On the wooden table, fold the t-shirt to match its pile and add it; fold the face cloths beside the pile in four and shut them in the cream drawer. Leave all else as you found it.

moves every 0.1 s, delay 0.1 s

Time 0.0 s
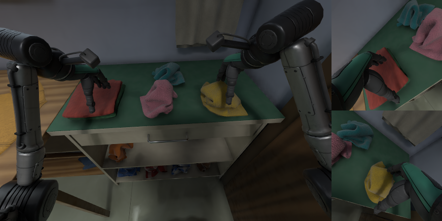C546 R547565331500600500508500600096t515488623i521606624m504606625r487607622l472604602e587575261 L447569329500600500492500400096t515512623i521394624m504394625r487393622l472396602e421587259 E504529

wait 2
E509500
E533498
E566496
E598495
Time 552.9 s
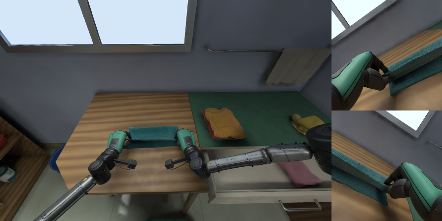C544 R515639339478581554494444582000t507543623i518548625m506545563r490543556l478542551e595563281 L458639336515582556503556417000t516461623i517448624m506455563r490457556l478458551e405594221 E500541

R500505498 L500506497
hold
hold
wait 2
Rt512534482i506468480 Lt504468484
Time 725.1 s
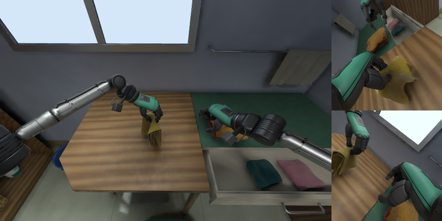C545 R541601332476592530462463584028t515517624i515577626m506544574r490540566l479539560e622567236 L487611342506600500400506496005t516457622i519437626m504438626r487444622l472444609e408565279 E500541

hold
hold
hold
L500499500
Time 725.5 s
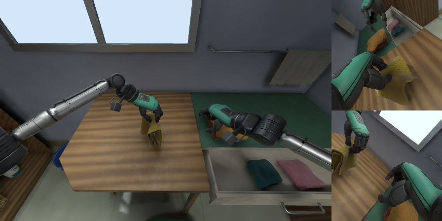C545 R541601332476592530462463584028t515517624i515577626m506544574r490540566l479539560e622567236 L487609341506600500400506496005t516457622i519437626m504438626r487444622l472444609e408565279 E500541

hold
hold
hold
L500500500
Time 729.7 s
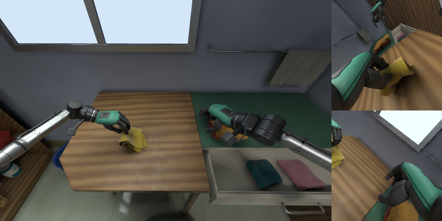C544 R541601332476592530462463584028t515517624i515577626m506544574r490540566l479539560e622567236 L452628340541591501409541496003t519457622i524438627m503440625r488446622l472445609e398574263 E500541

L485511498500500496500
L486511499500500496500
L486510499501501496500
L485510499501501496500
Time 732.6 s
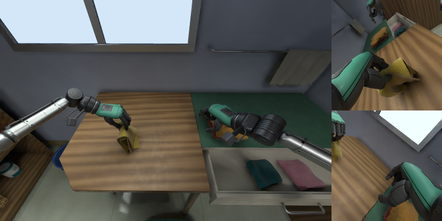C545 R541601332476592530462463584028t515517624i515577626m506544574r490540566l479539560e622567236 L454619340522598501403522493003t517457622i522438626m503441625r488447622l472445609e393567263 E500541

L517493501500500506500t503470484i499524490m501510496
L518494501499500506500
L517495501499500506500
L515496501500501505500t501468483i489519492m501509496r500501500l500501500
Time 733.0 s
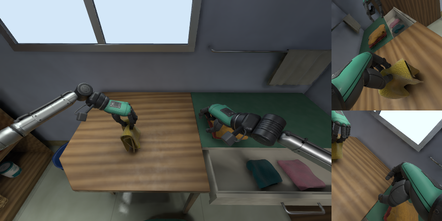C545 R541601332476592530462463584028t515517624i515577626m506544574r490540566l479539560e622567236 L462616341513599500401513493001t519459623i530443625m503443625r488447622l472446609e396566267 E500541

L510497501500501503500m501509496
L505498500500500502500t502468483
Li498524490
Lr500501500
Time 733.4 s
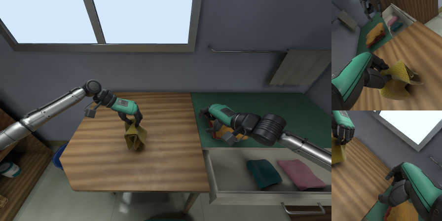C545 R541601332476592530462463584028t515517624i515577626m506544574r490540566l479539560e622567236 L466615341507600500400507493000t515457623i520439626m502443625r488448622l472447609e398566270 E500541

hold
Ll500501500
hold
hold
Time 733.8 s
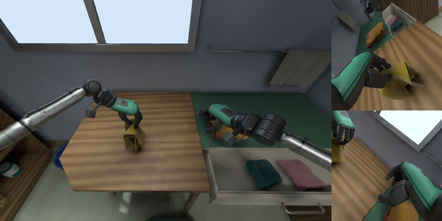C545 R541601332476592530462463584028t515517624i515577626m506544574r490540566l479539560e622567236 L466615341507600500400507493000t518457623i527441626m503443625r488449622l472447609e398566270 E500541

hold
hold
hold
hold
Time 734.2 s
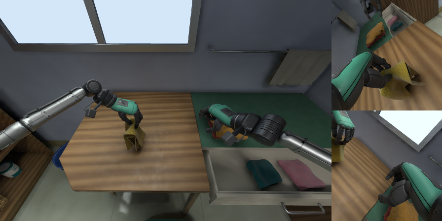C545 R541601332476592530462463584028t515517624i515577626m506544574r490540566l479539560e622567236 L466615341507600500400507493000t518457623i527441626m503443625r488449622l472448609e398566270 E500541

hold
hold
hold
hold
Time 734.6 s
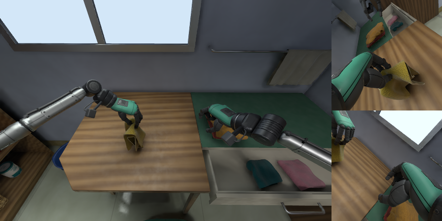C545 R541601332476592530462463584028t515517624i515577626m506544574r490540566l479539560e622567236 L466615341507600500400507493000t518457623i527441626m503443625r488449622l472448609e398566270 E500541

R499500499500502503500 L501498500e498496500
R499499499500504507500 L501495500500499500500
R499499498501506510500 L501492500500498500500
R498499498501507512500 L501490501500498499500
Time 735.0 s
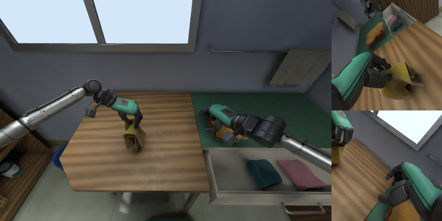C545 R541601331473591531466461586028t515517624i515577626m506544574r490540566l479539560e622567235 L466614341507600500401507492000t518457623i527441626m503443625r488449622l472448609e397564270 E500541

R497500498501507514500 L501489501500498499500
R496499498501508514500 L501489501500498500500
R496499498501508513500 L501489502500498500500
R495499498501508513500 L502489502500498500500m501511495
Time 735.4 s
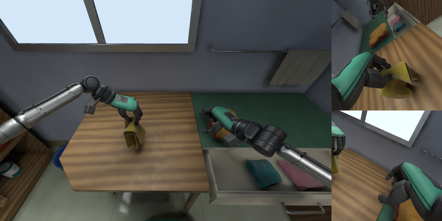C545 R539600331459584536484455588028t515517624i515577626m506544574r490540566l479539560e619574228 L467610341507600500401507489000t518457623i527441626m503443625r488449622l472448609e396563270 E500541

R495500498501508514500 L503489502500498500500
R495500498501508514500 L503488503500498500500
R494499498501507513500 L503487503500498500500
R494499498502507513500 L503487503500497500500
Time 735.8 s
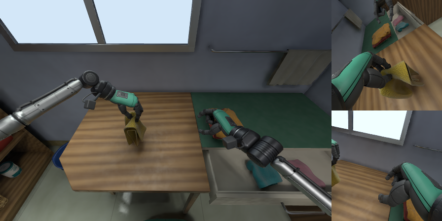C545 R536600330447574542504452588028t515517624i515577626m506544574r490540566l479539560e610585219 L468605342507600501401507486000t518457623i527441626m503442625r488449622l472448609e397562271 E500541

R494500498501508513500 L503487503501497500500
R494500498501508513500t500499500i500501500 L503486503501496500500
R493499498501508513500 L503486504500495500500
R492499499501508514500 L504486505500495500500
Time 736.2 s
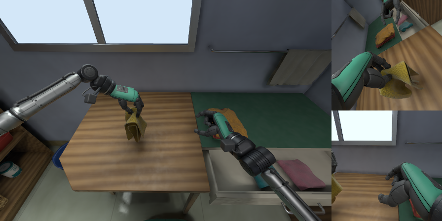C545 R533599330439562550523453586028t515517624i515577626m506544574r490540566l479539560e597594211 L469599344507600502402507481000t518457623i527441626m503442626r488449622l472448609e396560272 E500541

R491499499501508514500 L505486505500495499500
R490500498501508513500 L506485506500494499500
R490499498501508513500 L507485506500494500500
R489499498501507513500t500499500 L507484506500495500500
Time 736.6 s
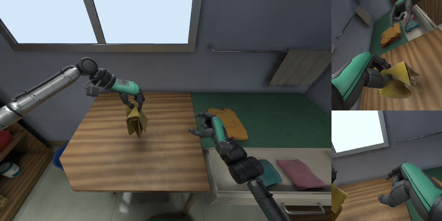C545 R530599329434548558542459581029t515516624i515577626m506544574r490540566l479539560e579600203 L471593346508600502404508473000t517457623i527441626m503442626r488449622l472448609e397559273 E500541

R489499499502507514500 L508484507500495500500
R490500499501507513500 L508485508500494500500
R493500499501505508500e481499494 L505490505
Re506500501
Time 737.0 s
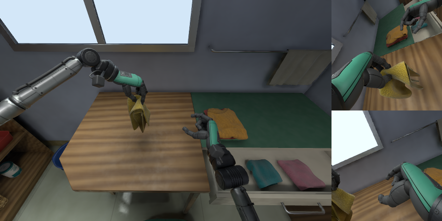C544 R525598329433533566557468575030t515516624i515577626m506544574r490540566l479539560e560602197 L474587349507600503406508465000t517457623i527442626m503442626r488449622l472448609e399557276 E500541

R500500500500500500500e519500504
Re522500506
Re523500507 L500500500
Re525499508
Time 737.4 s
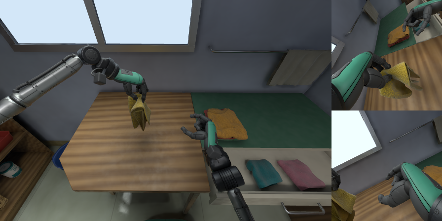C544 R524598329433531567559468574030t515516624i515577626m506544574r490540566l479539560e566602198 L475586350507600503407508465000t517457623i527442626m503442626r488449622l472448609e399556277 E500541

Re528498510
R500500499e531496512
Re534495515
R498500500500501502500i500501500e523496513 L502497501500499500500
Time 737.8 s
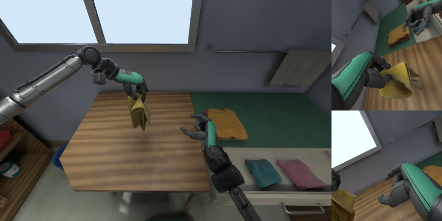C544 R524598329433532567559468574030t515516624i515577626m506544574r490540566l479539560e577601202 L475586350507600503407508465000t517457623i527442626m503442626r488449622l472448609e399557276 E500541

R493499500500504508500e490503500 L505490505500497500500
R488499499500506512500e463507488 L508484508500495499500
R486499498501507513500e457507486 L508482509501494499500
R485499498501508513500e461504490 L509482510501494500500e507490509
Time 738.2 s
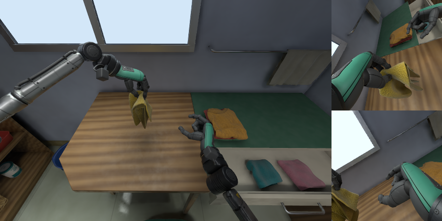C544 R522598329434525571566475571030t515516624i515578625m506544574r490540566l479539560e575602203 L477582352508600503408508461000t516457623i527442626m503442626r488449622l472448609e401555278 E500541

R485500498501508514500e467503494 L511482511500494500500i493521491
R485499499501508514500t500499500i500501500e474502498 L512480511500494500500
R485500500501508514500e482503504 L512481511500495500500
R486498499501507513500e489503507 L510482511501495499500t503469483i490518492
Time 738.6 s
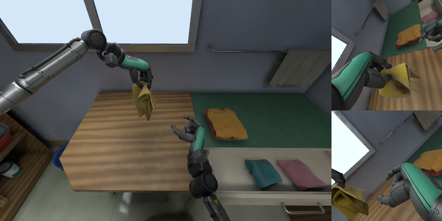C544 R515597328439511579578488562030t515515624i515578625m506544574r490540566l479539560e561603200 L481574356508600504412508453000t517457623i530444626m503442626r488449622l472448609e405551283 E500541

R488499499501505510500e494503507 L508486508501496499500
R492499499501503506500e497502506 L506490505500497500500
R496499500e499501504 L503495502i492520491
R499500500500500501500 L501498501
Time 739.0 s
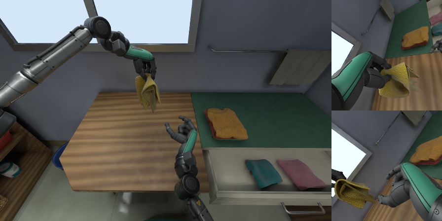C545 R511596328445501584584499555031t515515624i515579625m506544574r490540566l479539560e558604203 L485568360508600505415509448000t515456623i527443626m503442626r488449622l472448609e408548286 E500541

L500499500
hold
hold
hold
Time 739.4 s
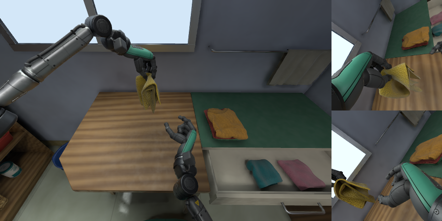C545 R510596328445500584584500555031t515515624i515579625m506544574r490540566l479539560e558604203 L485568360508600504415509448000t515456623i528444626m503442626r488449622l472448609e409548286 E500541

hold
hold
hold
hold
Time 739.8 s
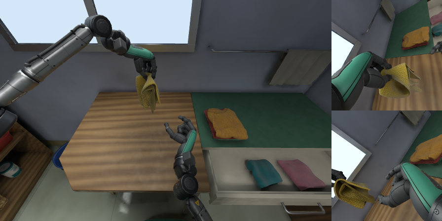C545 R510596328445500584584500555031t515515624i515579625m506544574r490540566l479539560e558604203 L485568360508600505415509448000t516456623i528444626m503442626r488449622l472448609e409548286 E500541

hold
hold
hold
hold
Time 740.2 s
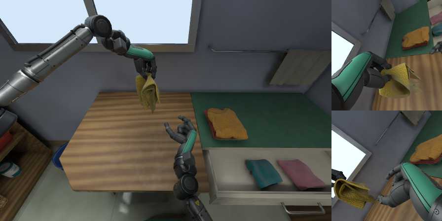C545 R510596328445500584584500555031t515515624i515579625m506544574r490540566l479539560e558604203 L485568360508600505415509448000t516456623i528444626m503442626r488449622l472448609e409548286 E500541

hold
hold
hold
hold
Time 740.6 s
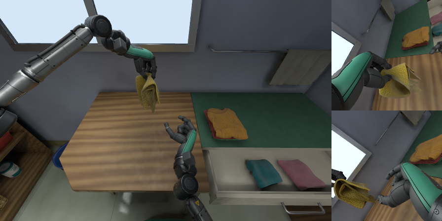C545 R510596328445500584584500555031t515515624i515579625m506544574r490540566l479539560e558604203 L485568360508600505415509448000t516456623i528444626m503442626r488449622l472448609e409548286 E500541

hold
L502493498
L504486495
R501500499 L506480492
L508478491
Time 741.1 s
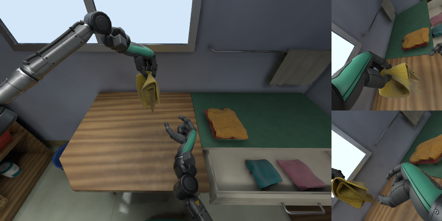C545 R510596328445500584584500555031t515515624i515579625m506544574r490540566l479539560e558604203 L486565359508600505415509448000t515456623i528444626m503442626r488449622l472448609e409547286 E500541

L509476490
L509476490
L509476489
L509476489
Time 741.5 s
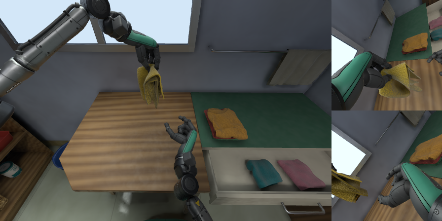C545 R510596328445500584584500555031t515515624i515579625m506544574r490540566l479539560e558604203 L489555355508600505415509448000t516456623i528444626m503442626r488449622l472448609e410543288 E500541

L510477489
L511477488e505486504
L510477488
L510478488
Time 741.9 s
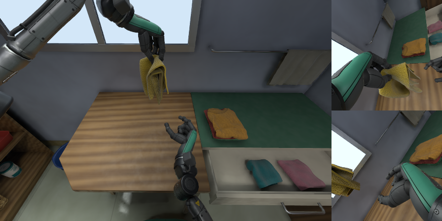C545 R510596328445500584584500555031t515515624i515579625m506544574r490540566l479539560e558604203 L494545350508600505415509448000t516456623i528444626m503442626r488449622l472448609e412539289 E500541

L511479487
L511479487
L509483490
L507488492
